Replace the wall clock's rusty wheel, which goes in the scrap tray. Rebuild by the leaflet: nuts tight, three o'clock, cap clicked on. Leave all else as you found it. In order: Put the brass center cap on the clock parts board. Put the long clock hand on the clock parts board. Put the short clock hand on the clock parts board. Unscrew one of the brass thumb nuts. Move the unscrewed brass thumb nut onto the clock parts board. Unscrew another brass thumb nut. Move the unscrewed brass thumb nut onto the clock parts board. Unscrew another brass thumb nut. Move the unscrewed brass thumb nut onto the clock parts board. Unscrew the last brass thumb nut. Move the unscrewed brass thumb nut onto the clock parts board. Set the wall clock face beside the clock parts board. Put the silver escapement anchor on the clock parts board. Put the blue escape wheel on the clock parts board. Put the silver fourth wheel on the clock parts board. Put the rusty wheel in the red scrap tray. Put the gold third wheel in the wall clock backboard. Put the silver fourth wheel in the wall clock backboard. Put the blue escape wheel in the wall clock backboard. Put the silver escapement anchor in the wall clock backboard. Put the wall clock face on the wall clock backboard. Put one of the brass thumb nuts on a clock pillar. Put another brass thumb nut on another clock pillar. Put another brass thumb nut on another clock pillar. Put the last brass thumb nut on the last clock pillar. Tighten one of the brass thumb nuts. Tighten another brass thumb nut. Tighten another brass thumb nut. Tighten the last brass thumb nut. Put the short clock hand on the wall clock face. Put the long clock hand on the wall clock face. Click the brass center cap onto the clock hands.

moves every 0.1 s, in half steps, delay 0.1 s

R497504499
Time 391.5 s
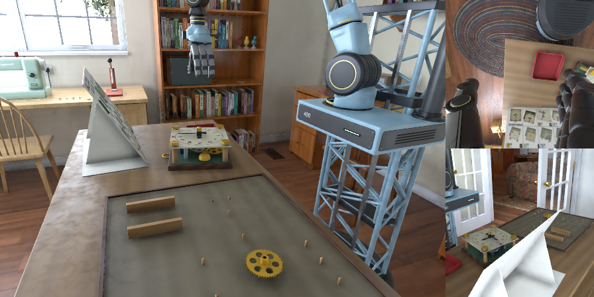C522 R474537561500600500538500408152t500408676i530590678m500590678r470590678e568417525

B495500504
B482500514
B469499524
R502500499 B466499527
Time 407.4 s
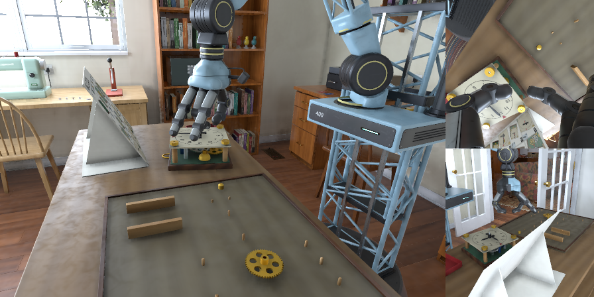C522 R492559439499600500455500411024t500475658i530624657m500523660r470624657e558419492

R462502608500442498500
R464506608500442500500
R466516600500446500500
R469528586500454500500
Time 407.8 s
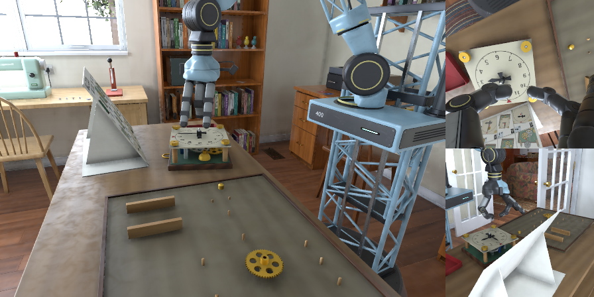C522 R484559464500600499499499400024t500475658i530624657m500523660r470624657e558420508

R479538553500472500500
R489542521502488500500
R498530500
hold
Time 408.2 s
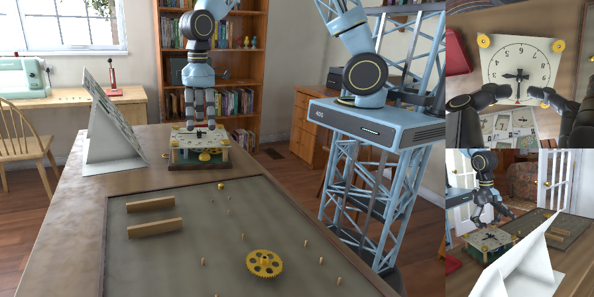C522 R482565471501600500513500401024t500475658i530624657m500523660r470624657e555423513

hold
hold
hold
R498516500
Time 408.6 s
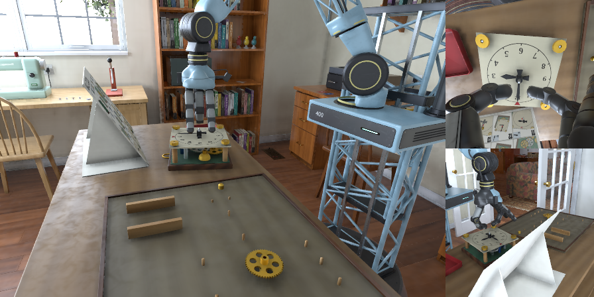C522 R482566471500600500512500401024t500475658i530624657m500523660r470624657e554423512

R498528500500502500500e510496509
R496538498
R496536498
R498532498
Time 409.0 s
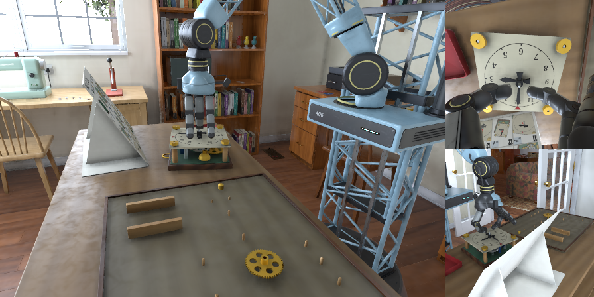C522 R482571471500600500511500401024t500475658i530624657m500523660r470624657e551425513

R498528498
hold
R496508498
hold
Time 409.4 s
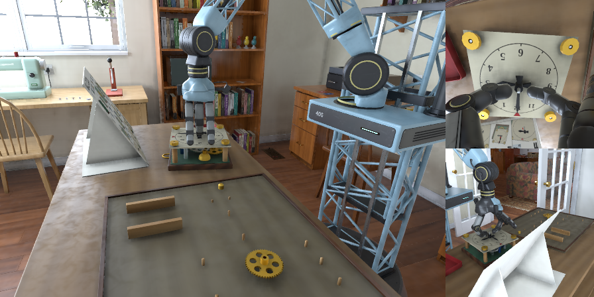C522 R482575470500600500511500401024t500475658i530624657m500523660r470624657e548427513

Rt500504500m500497500
Rt500505500m500495500
Rt500505500m500495500
Rt500504500m500495500
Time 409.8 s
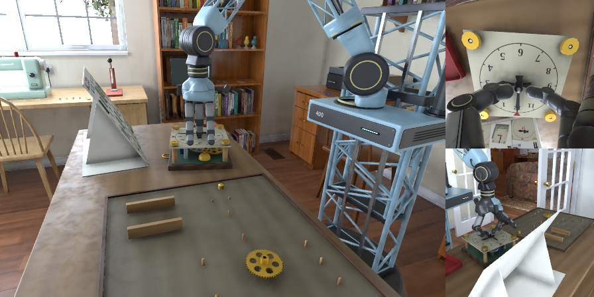C522 R482575470500600500511500401018t500478658i530624657m500520660r470624657e548427513

Rt500503500m500495500
Rt500503500m500495500
Rt500504500m500495500
Rt500504500m500495500
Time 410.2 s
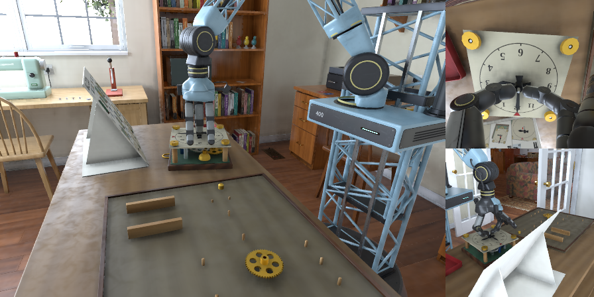C522 R482575470500600500511500401009t500481658i530624657m500514660r470624657e548427513

Rt500500499m500499499
Rt500501498i500497503m500497498r500497503
Ri500494505r500494505
Rt500503498i500493506m500496498r500493506
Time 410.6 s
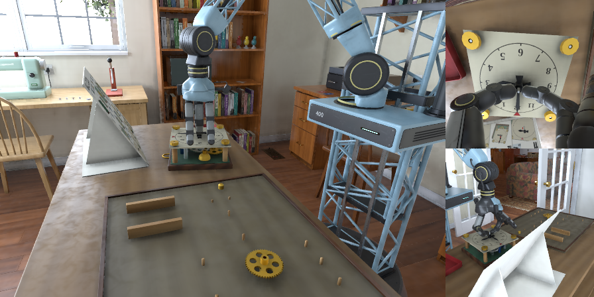C522 R482575470500600500511500401008t500481658i530623658m500513660r470623658e548427513

Rt500503499
Ri500495504r500495504
R498498500
R498490500
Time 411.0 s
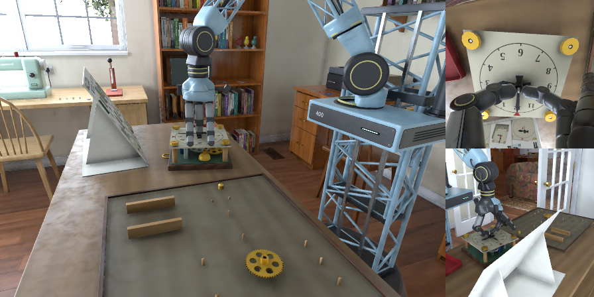C522 R482575470500600500511500401008t500482658i530616664m500513660r470616664e548427513

R498482500
R496480498
R496480498
R498482500
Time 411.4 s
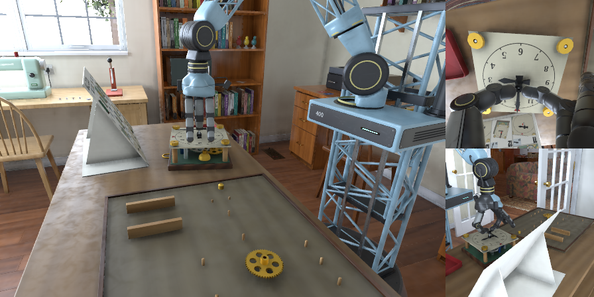C522 R482571470500600500511500401008t500482658i530615665m500513660r470615665e550426513

R498486500
hold
hold
hold
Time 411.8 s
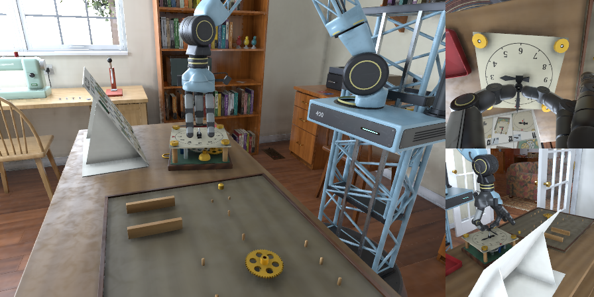C522 R482568470500600500512500401008t500482658i530615665m500513660r470615665e552424513

hold
R500488494
R507474484
R524472459
R542486432500500500500
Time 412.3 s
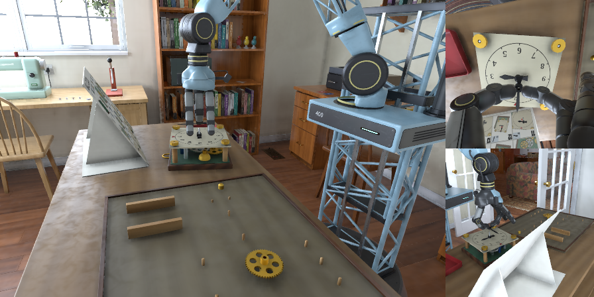C522 R482565469500600500511500401008t500482658i530615665m500513660r470615665e554423512

R553496413
R559500407500500502500
R559502407
R559504407e544476462
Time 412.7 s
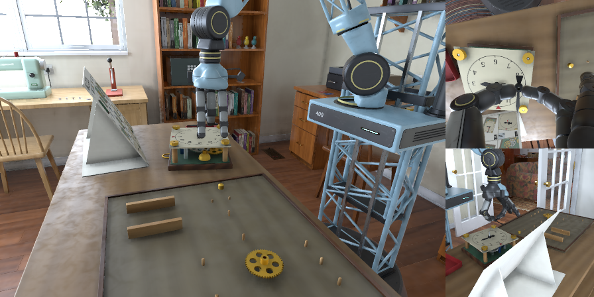C522 R493563454499600500511500401008t500482658i530615665m500513660r470615665e559419504

R559504407500500500500e540480464
R559504407
R559504405
R559510405500500500500
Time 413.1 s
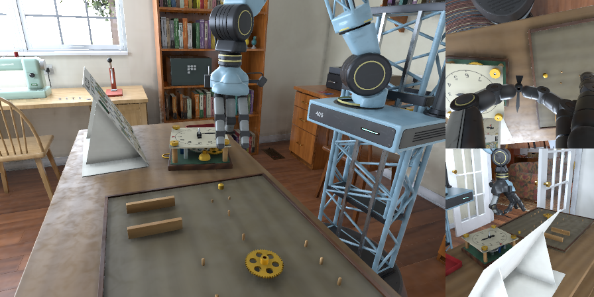C522 R505563436498600501511501401008t500482658i530615665m500513660r470615665e561418495

R557524411
R553544417
R542570432498498500500
R531588448
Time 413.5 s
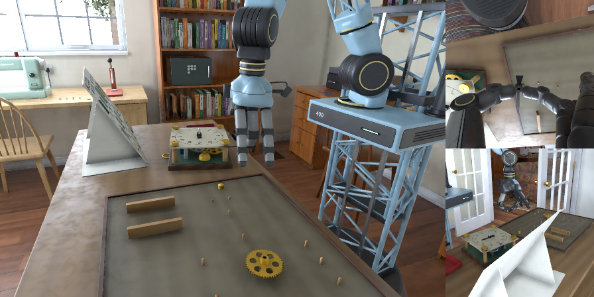C522 R517567418497600501511502401008t500482658i530615665m500513660r470615665e559419485

R518596469498500502500e466524456
R509594484
R502576496
R498554500
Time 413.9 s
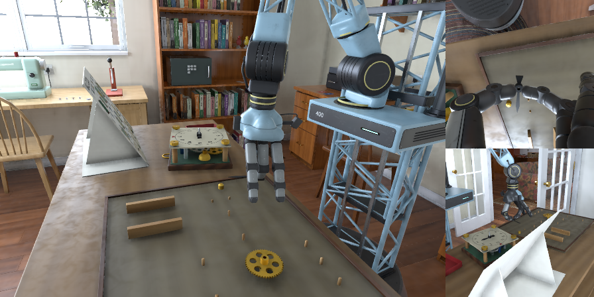C522 R522585411497600501511501401008t500482658i530615665m500513660r470615665e548427474

R496536500
R498526500t500502499i500499501m500497499r500499501
R498516500t500501500i500499500m500499500r500499500
Rt500499500i500500499m500501500r500500499
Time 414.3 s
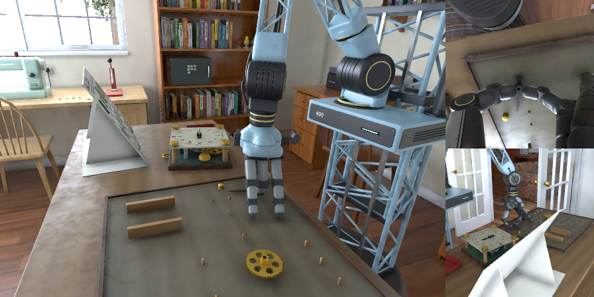C522 R522594411497600500511501401008t500482658i530615665m500513660r470615665e543431469

Ri500498501r500501499
Rt500498500i500496503m500502500
Rt500498500i500503498m500502500r500501500
Rt500496500m500504500
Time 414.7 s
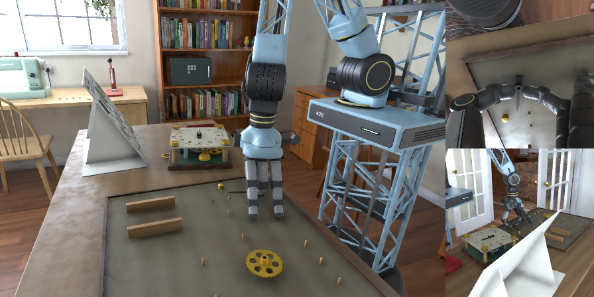C522 R522594411497600500511500401010t500481658i530611668m500514660r470615665e543431469

Rt500494500i500506496m500507500r500502498
Ri500505496m500507500r500505495
Rt500497500i500510491r500507494
Ri500509492r500507494
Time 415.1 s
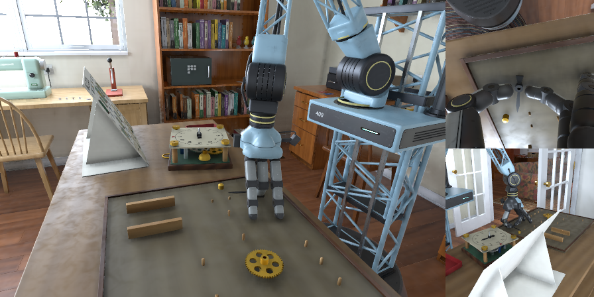C522 R522594411497600500511500401021t500476659i530615665m500520660r470617664e543431469

Ri500509492r500505496
Ri500503497
Ri500503497
Rt500501500i500505496
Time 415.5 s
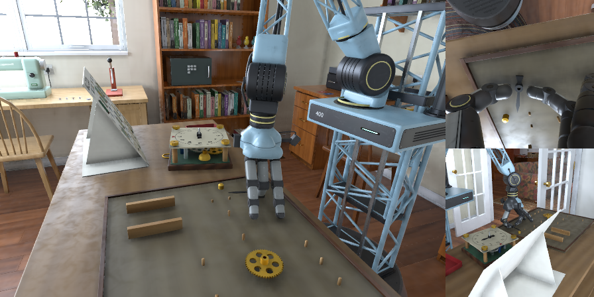C522 R522594411497600500511501401024t500475658i530621661m500522660r470624658e543431469

Ri500505496
hold
Ri500504496
R498494498i500502498
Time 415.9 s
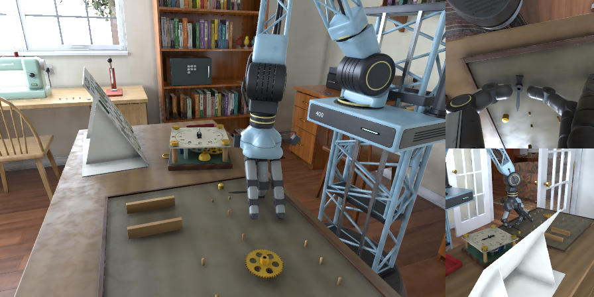C522 R522594411497600500511501401023t500475658i530623659m500523660r470624657e543431469

R498476498
R496448502500498500500
R494422508500494500500
R485406517502486498500e585440563
